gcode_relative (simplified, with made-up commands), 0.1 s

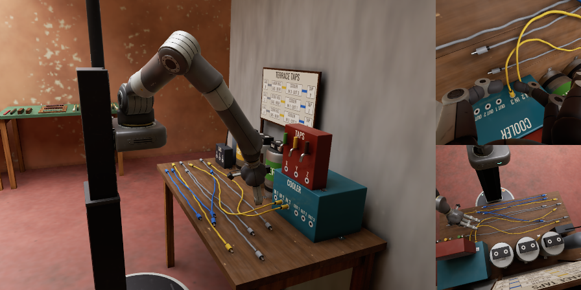R 478 -267 143, 30 22 -93, 32 89 32, 18, tips 0 -22 158, 30 125 157, 0 20 160, -30 122 160. Base. Camera -151 -1258 696, 40 87 -28, 91 -41 2

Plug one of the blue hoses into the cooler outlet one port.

G91 G1 X-4.2 Y3.7 Z-0.5 A0.3 B-0.1 C-3.2 S18.2
